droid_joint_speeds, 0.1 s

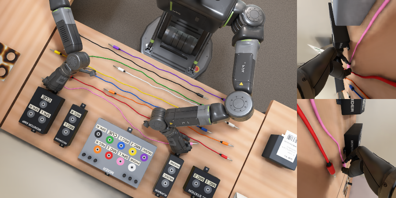R joints 99 59 -104 103 -154 75 -144, 594 -423 16, 10 -74 -67, 99 14 0, 7, tips 15 31 125, 15 63 126, 6 43 75, -10 41 66, -21 39 60. L joints 107 20 -117 83 58 -107 72, 568 255 16, -34 66 -67, -89 -46 0, 8, tips 15 -30 124, 15 -63 125, 6 -43 73, -10 -40 65, -21 -39 59. Torso joints 174. Base. Camera 584 55 1150, -10 -4 -99, -45 89 1

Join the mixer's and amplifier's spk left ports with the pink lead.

[-0.02, 0.01, -0.01, 0.00, -0.02, -0.01, 0.02, 0.95, 0.000, 0.000, 0.000, 0.000, -0.016, 0.013, 0.000, 0.001, 0.013, 0.000, -0.010, 0.012, 0.000, 0.000, 0.000, -0.01, 0.00, 0.00, -0.02, -0.01, 0.01, -0.01, 0.95, 0.000, 0.000, 0.000, 0.000, 0.000, 0.000, 0.000, 0.000, 0.000, 0.000, 0.000, 0.000, 0.000, 0.000, 0.000, 0.000, 0.000, 0.000, 0.00]
